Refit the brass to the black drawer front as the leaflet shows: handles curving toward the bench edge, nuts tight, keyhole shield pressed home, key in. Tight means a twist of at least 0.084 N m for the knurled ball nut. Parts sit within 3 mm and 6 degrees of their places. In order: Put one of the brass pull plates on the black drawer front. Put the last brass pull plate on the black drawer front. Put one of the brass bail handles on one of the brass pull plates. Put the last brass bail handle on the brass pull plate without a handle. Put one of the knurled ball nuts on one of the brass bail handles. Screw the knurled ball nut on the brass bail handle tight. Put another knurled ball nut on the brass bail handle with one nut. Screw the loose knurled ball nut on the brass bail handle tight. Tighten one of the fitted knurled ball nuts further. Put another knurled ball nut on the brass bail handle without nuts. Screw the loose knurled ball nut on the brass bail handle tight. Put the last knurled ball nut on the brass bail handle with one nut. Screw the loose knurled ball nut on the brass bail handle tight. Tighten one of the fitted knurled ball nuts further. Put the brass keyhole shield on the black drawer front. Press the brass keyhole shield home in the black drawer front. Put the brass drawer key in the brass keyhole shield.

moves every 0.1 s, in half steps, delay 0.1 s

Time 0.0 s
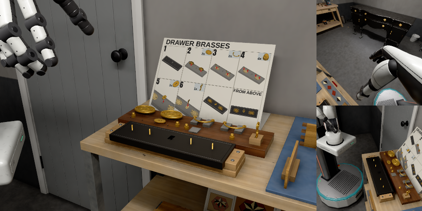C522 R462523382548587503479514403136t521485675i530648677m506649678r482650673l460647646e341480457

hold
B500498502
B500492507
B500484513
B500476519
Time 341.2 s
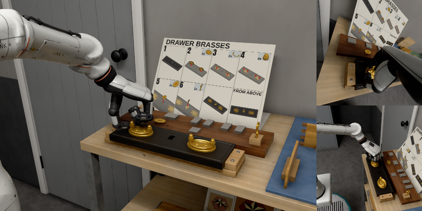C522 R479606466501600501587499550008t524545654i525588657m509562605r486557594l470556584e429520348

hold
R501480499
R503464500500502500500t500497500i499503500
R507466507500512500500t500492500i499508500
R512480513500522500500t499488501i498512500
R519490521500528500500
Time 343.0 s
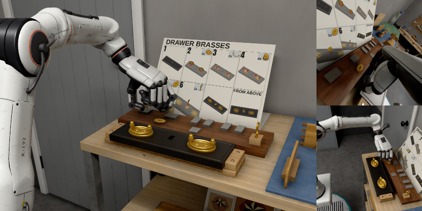C522 R495599483501600501595499468027t523533655i523601657m508562605r486557594l470556584e439530390

R518514516500526500500
R511524509500516500500
R504528502
R501520499
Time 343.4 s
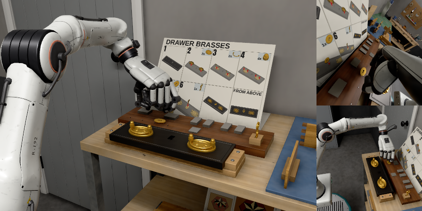C522 R498603487500600500588500453027t523533655i523601657m508562605r486557594l470556584e441534398

hold
hold
hold
hold
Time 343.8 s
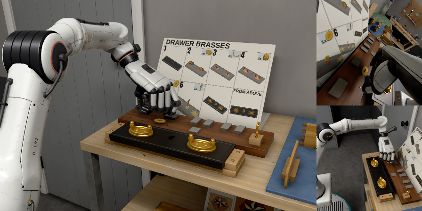C522 R498605487500600500589500454027t523533655i523601657m508562605r486557594l470556584e441534398

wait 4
R502496496
hold
hold
hold
R509512498501502499500
R516524499501506499500
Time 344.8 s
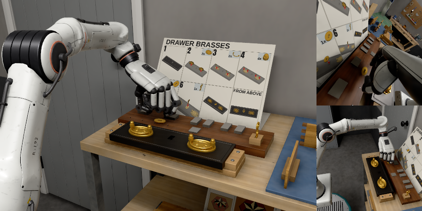C522 R498605487500600500589500454027t523533655i523601657m508562605r486557594l470556584e441534398

R513530499
R506526497
R502516496
hold
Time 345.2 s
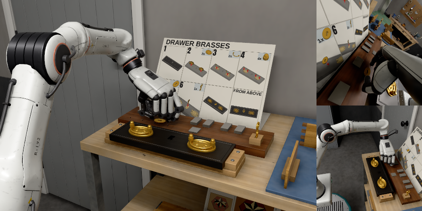C522 R500611487501600500587500451027t523533655i523601657m508562605r486557594l470556584e442535399

hold
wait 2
Rt501507500i501496500
hold
Ri501495500
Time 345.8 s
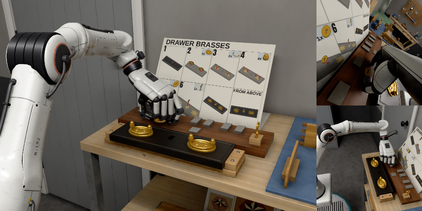C522 R500612487501600501587500451022t524537655i524599657m508562605r486557594l470556584e442535399

Rt499497500i500495500
Ri500495500
Ri501494500
Ri501494500
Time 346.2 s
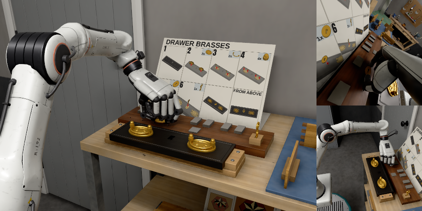C522 R500611487501600501587500451020t523536655i524593657m508562605r486557594l470556584e442535399

Rt501500499i501494499
Ri500494499
Rt501504499i500498499
Rt500507499i500497499m500500497r500500497l500500498
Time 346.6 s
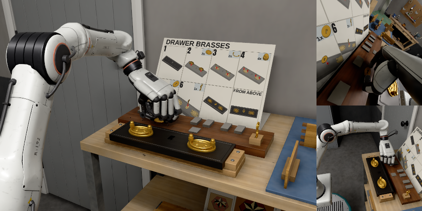C522 R500611487501600501587500451018t524535655i525587657m508562605r486557594l470556584e442535399

Rm500500495r500500496l500500496
Rt500507498i500496498r500500496
Ri501495498m500500496r500501496l501501497
Rm500500496r500501497l501501497
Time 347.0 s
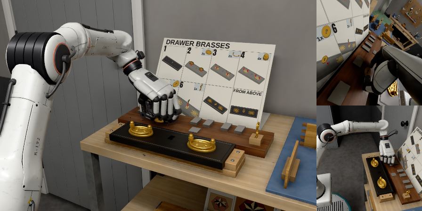C522 R500611487501600501587499451017t524537655i525588657m509562600r486557589l469556580e442535399

hold
Rr499501498
R501490499
R500472500
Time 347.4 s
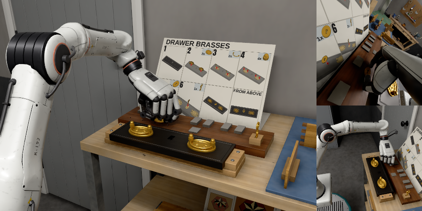C522 R500611487501600501587499451017t524537655i525589657m509562597r486558586l470557578e442535399

R500458494500498500500
R500452489500494500500
R505460485501486501500
R506478480501476501500
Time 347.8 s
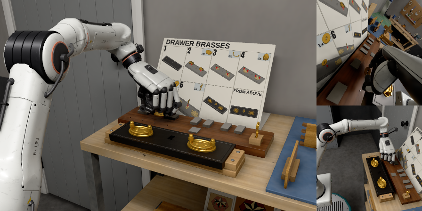C522 R500603486501600501589500454017t524537655i525589657m509562597r486558586l470557578e441533395

R508490476500468500500
R507494472500466500500
R507496472500466500500
R505498471501464499500
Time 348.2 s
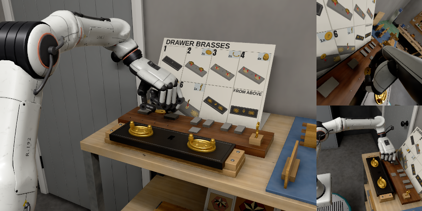C522 R502601481500600500597500477017t524537655i525589657m509562597r486558586l470557578e439527383

R505498471501466499500
R507496469501466499500
R508496471500466500500
R508496471500466500500
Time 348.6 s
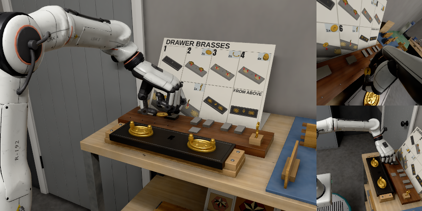C522 R503601475501600500600499504017t524537655i525589657m509562597r486558586l470557578e437522371

R508498471503466500500i501494497m500501499r500501499l500500499
R508498471503466500500t500507499i501493497m500501498r500501498l500501498
R508496471501466499500t500508498m500501497r500501497
R507496472500466500500i501492496m500500496r500501497l501501498
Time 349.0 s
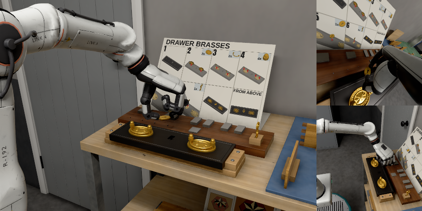C522 R505601469501600500595499530017t524537655i525589657m509563595r486559585l469558576e434520360

R507498472501466501500
R508498471501466501500t500509497m500501497r500501497l500501498
R508498471501466501500
R508498471503466500500
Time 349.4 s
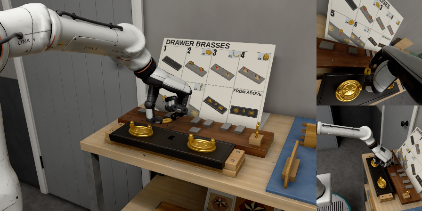C522 R507601463500600500584500554018t523537655i525589657m509564591r486560581l469559574e431520353

R508498471501466499500m501500499r500501498l500500499
R508498471500466500500
R507500472501466501500
R508498473501468501500
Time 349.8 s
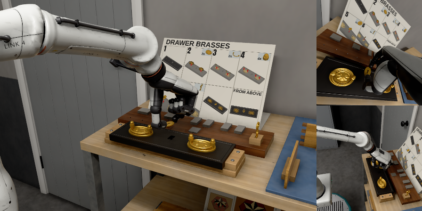C522 R509601457501600500567500574018t523537655i525589657m510564590r486561579l468559573e428520349

R507500475500470500500
R505508482501476501500
R503516486501484501500
R502524493
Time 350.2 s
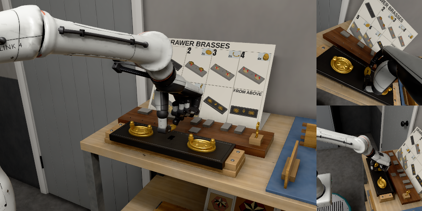C522 R510602453501600501550499587018t523537655i525589657m510564590r486561579l468559572e427520349

R500522497
R499512499
hold
hold
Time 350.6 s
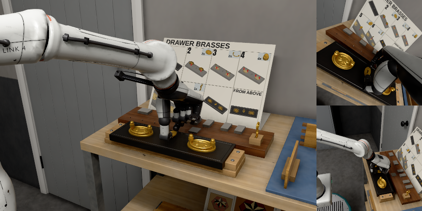C522 R510606452500600501549499587018t523537655i525589657m510564590r486561579l468559572e428520349

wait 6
R501502499
R501506499
R501506499
R500504500
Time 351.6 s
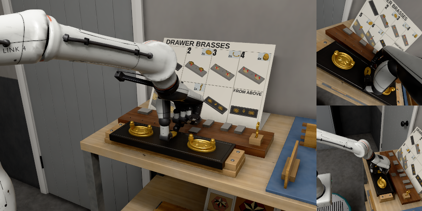C522 R510607452500600501549499587018t523537655i525589657m510564590r486561579l468559572e428520349

R499504499
R499504499
R500498500
hold
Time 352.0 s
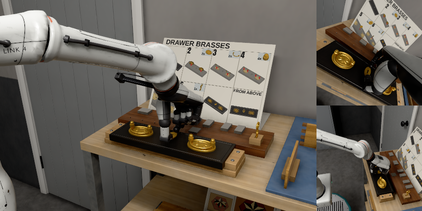C522 R510607452501600501549499587018t523537655i525589657m510564590r486561579l468559572e428520349

hold
hold
hold
hold
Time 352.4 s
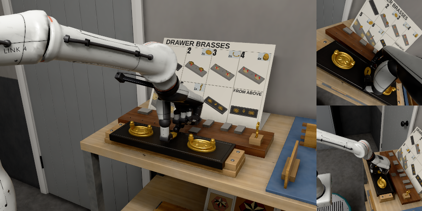C522 R510607452501600501549499587018t523537655i525589657m510564590r486561579l468559572e428520349

hold
R500500500500498500500
R501502499
R500502500500498500500
R500502503
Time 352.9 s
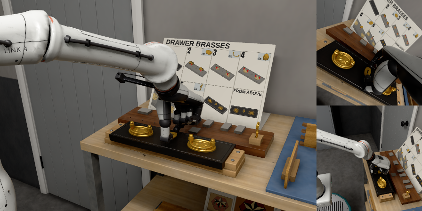C522 R510607452501600501548499588018t523537655i525589657m510564590r486561579l468559572e428520350

R499502501
R497502500
R496502498t499506498i501494498m500500501r499500501l501500501
R496500496m499499502r500499502l501499502
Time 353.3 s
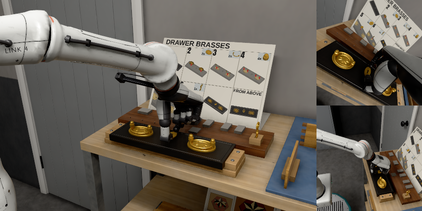C522 R510607453501600501548499588018t523537655i525589657m510564590r486561580l468559573e428520350

R497502494
R500502494500502500500t500506498m500499502r500499502
R503500494
R504502496500504500500
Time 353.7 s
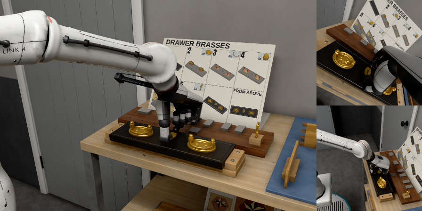C522 R510607452501600501548499587017t522537655i525589657m509562592r486559582l469558574e428520349

R504502499
R503502500
R501502501
R500502503
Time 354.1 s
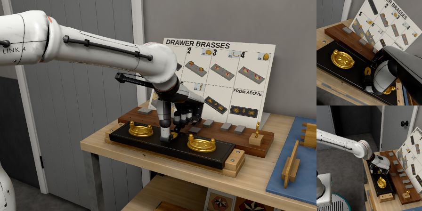C522 R511607452501600501550499587017t522537655i525589657m509562592r486559582l469558575e428520349

R497500503m500500501r500500501l501500501
Ri501495498m500500502r500500502l501499502
hold
R499502499500498500500
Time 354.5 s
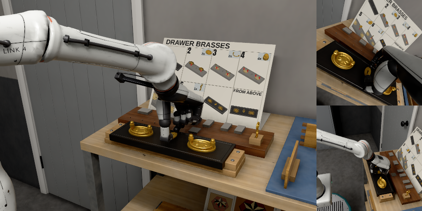C522 R510607452501600501550499587017t522537655i525588657m509562594r486559584l469557576e428520349

Rt501506498m500500502r500500501l501500501
hold
Rt501507498i501494497m499500500r500500499l501500500
Rt501508498i501493497m500500498l500501498
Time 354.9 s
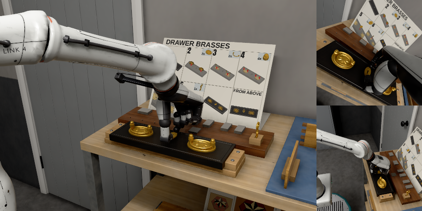C522 R510607452501600501549499587017t522537655i525589657m509562596r486559585l470557577e428520349

Rm500501497r500501497
Rt501509497i502492497m500501497r499501497l500501498
R500500500499504501500m500501497r499501497l500501498
R501500501499506501500
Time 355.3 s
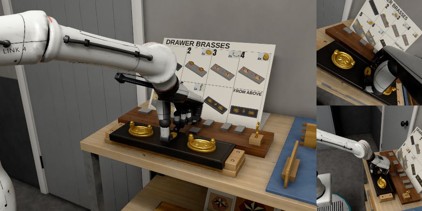C522 R510607452500600500550499587018t523537655i525588657m509564592r485560581l469559574e428520349

R500502503500506500500m500500498r500501498l500501498
hold
R496500501
R496500498500498500500
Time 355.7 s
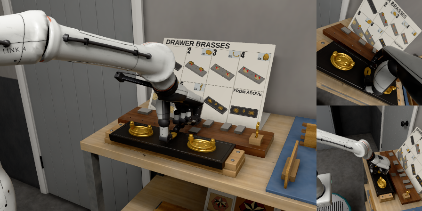C522 R510607453500600501552499585018t523536655i526588657m509564590r486561580l468560572e428520349

R497500497
R499500496500496500500
R500500494500494500500
R503500494500492500500
